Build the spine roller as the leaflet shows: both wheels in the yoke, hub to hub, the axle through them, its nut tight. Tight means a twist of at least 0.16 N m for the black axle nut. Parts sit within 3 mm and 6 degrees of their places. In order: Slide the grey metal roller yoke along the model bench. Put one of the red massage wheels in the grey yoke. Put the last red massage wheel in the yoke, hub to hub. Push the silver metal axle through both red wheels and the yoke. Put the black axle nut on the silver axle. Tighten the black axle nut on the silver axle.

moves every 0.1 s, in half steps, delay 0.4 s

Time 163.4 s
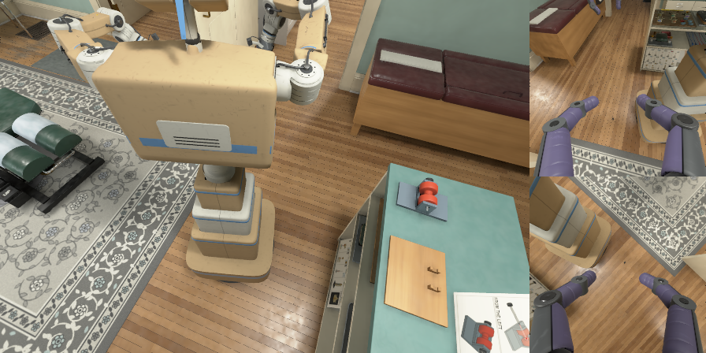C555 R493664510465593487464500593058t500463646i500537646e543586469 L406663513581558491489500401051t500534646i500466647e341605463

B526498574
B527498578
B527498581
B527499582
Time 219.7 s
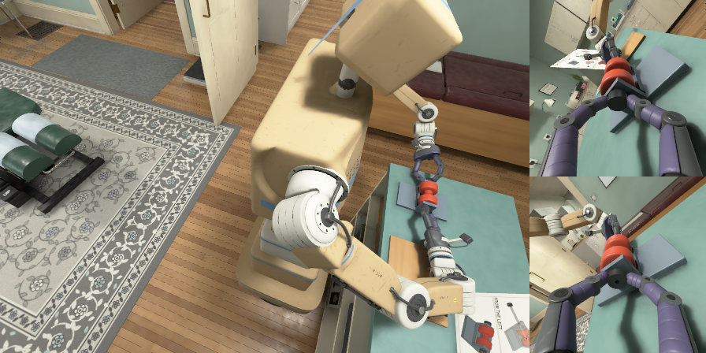C555 R642684343524516596568567471020t500481645i500518645e574643272 L656685376479513403446581523021t500519645i500481646e623641462

R494498499500498500500t500498500i500501500 Lt500502500i500499500
R496498501496500491500t500497500i500503500 L497496500503500508500t500503500i500497500
R494498502480500455500t500497500i500504500 L498496497519500543500t500504500i500495500
R493496500465500417500e452522451 L498494497537500582500
R494494499457502400500i500503500 L498494497544502599500
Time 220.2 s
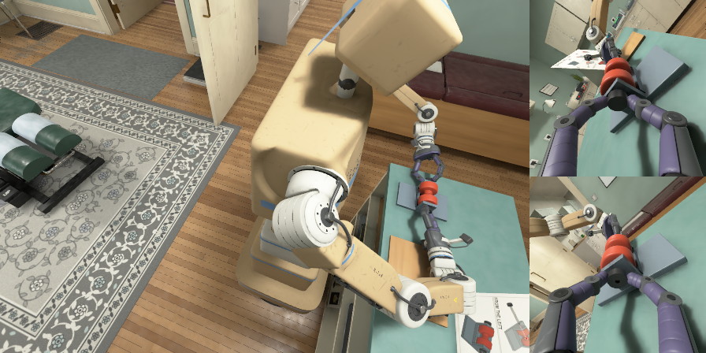C555 R642685343523516596568568472023t500480645i500519646e575643272 L655685376479513403446581523023t500520645i500481646e623641462

R493494500456502394500t500498500i500502500 L498494497544502606500t500502500i500498500
R493496500457500396500i500502500 L501494494546502605500e562450398
R493498500457500396500t500498500 L502496496548500604500
R493498500457502396500i500502501 L502496499545500600500i500499500
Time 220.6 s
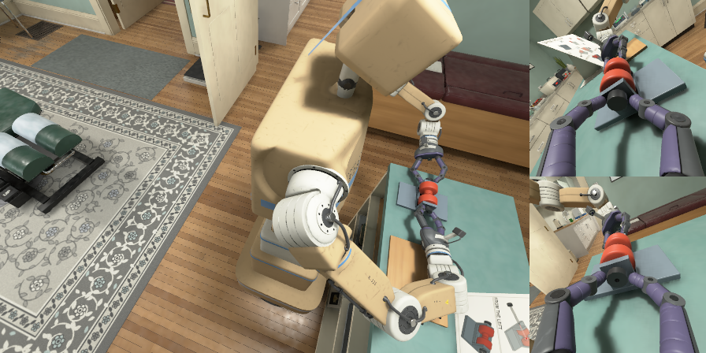C555 R642685343531522592588530463030t500476646i500523646e569646266 L656685376472519406419549534031t500524645i500476647e626639459

R493498500459502402500e478512496 L502494499542502596500
R496498501474500440500 L497494500528504559500
R497498500490500475500 Lt500501500
hold
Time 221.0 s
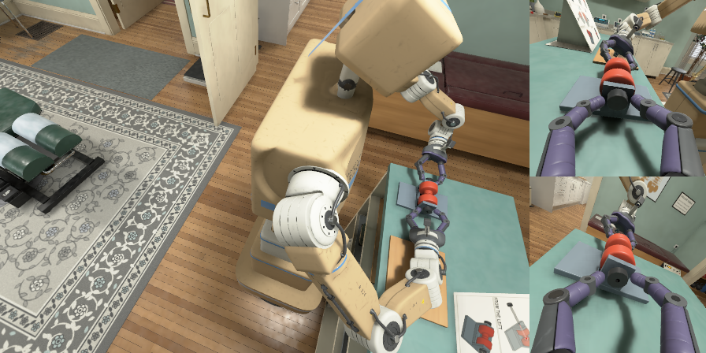C555 R642685343549519585579448467034t500474646i500525646e560650260 L656685375456520413413466536034t500526645i500475646e638631440

L494496499
Rt500505501i500493500 Lt500495500i500506500
Rt500504500i500497499 Lt500489500i500511500
Rt500506499i500489497
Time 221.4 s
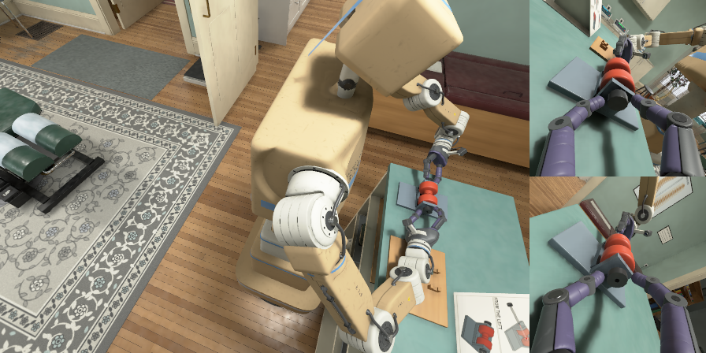C555 R641685343555513582554419477036t500474646i500526647e557652259 L656685376448517416432433529035t500526645i500474646e639632428

Rt500504500i500495500 Lt500496499i500507498
Rt500504500 L494494499t500489495i500519492
Rt500505499i500494499 Lt500481491i500530485
Rt500513495i500481492 Lt500480490i500531484
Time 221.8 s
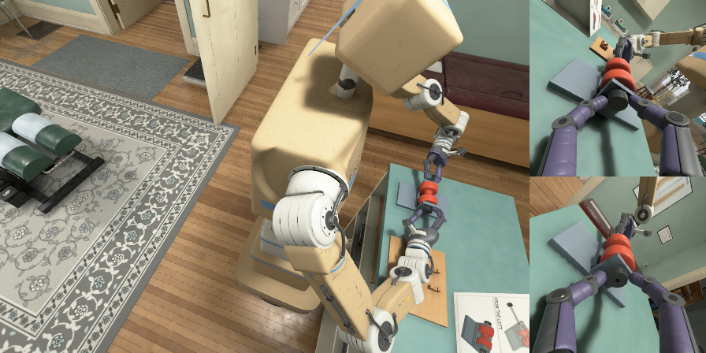C555 R642685343555513582554419477028t500478646i500522647e557652259 L656685375448517416432433529024t500521646i500480647e639632428

Rt500520490i500470484 Lt500478491i500532484
Rt500521490i500470484 Lt500479491
R496498498t500522490i500469484
Ri500469485
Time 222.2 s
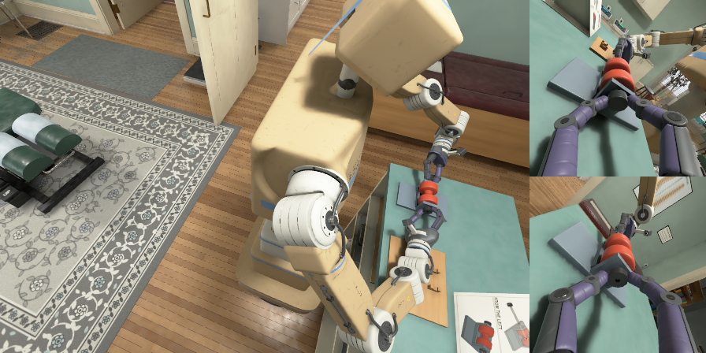C555 R642685343555513582554419477023t500480646i500519647e557652259 L656685375448517416432433529021t500519645i500481646e639632428

hold
R498496497503500508500 L496496501495500494500
R498496497519500543500 L496496501480498458500
R499496498536500580500 L494494502465498421500
R499496498541500594500 L491494501461500405500
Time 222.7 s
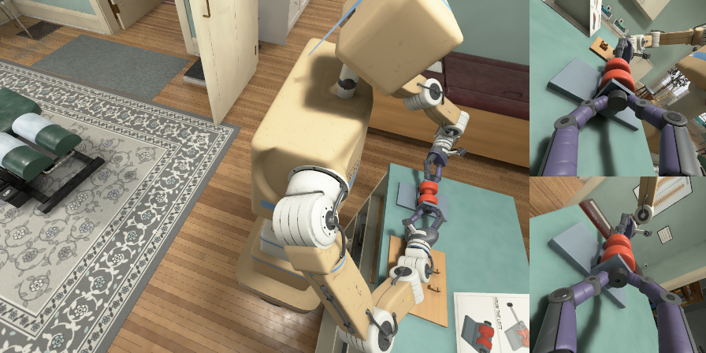C555 R641685343555513582554419477020t500481645i500518645e557652259 L656685375448517416432433529021t500519645i500481646e639632428

R500496497541498594500 L488496501459500406500e473524589
R500498497541498594500 L490496503458500404500e452538601
R500498497543500600500 L492496503458500397500e442542594
R500498497545500603500 L494496502457498396500e445536571
